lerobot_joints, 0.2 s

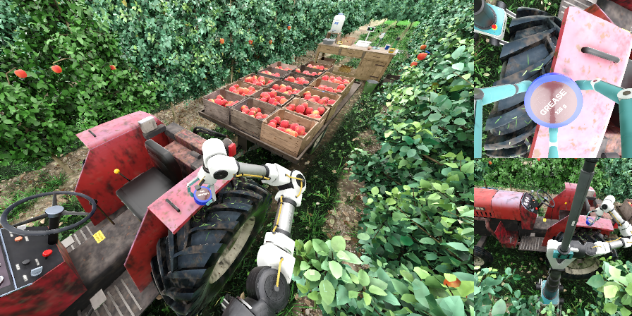R joints 110 77 -68 126 113 -104 70, 438 -332 1251, 23 16 -96, 94 -28 18, 73, tips 0 -43 199, 38 22 199, -35 21 199. Torso joints 404. Base. Head -52 44. Camera 38 -80 1933, 44 -56 -70, -79 -62 0
{"j1.pos": 110.2, "j2.pos": 77.0, "j3.pos": -68.5, "j4.pos": 125.9, "j5.pos": 113.5, "j6.pos": -104.1, "j7.pos": 70.4, "grip.pos": 42, "thumb_x.pos": 0.0, "thumb_y.pos": -43.5, "thumb_z.pos": 198.7, "index_x.pos": 37.9, "index_y.pos": 22.0, "index_z.pos": 199.1, "middle_x.pos": -35.2, "middle_y.pos": 21.1, "middle_z.pos": 199.1, "t1.pos": 404.1, "forward.pos": 0.0, "left.pos": 0.0, "turn_left.pos": 0.0, "pan.pos": -52.0, "tilt.pos": 44.0}

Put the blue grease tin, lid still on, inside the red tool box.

{"j1.pos": 110.2, "j2.pos": 77.4, "j3.pos": -68.5, "j4.pos": 125.7, "j5.pos": 113.5, "j6.pos": -104.1, "j7.pos": 69.9, "grip.pos": 33, "thumb_x.pos": 1.0, "thumb_y.pos": -24.4, "thumb_z.pos": 196.5, "index_x.pos": 11.9, "index_y.pos": 3.9, "index_z.pos": 192.1, "middle_x.pos": -14.2, "middle_y.pos": 9.9, "middle_z.pos": 195.0, "t1.pos": 404.1, "forward.pos": 1.0, "left.pos": 58.6, "turn_left.pos": 0.2, "pan.pos": -52.0, "tilt.pos": 44.0}
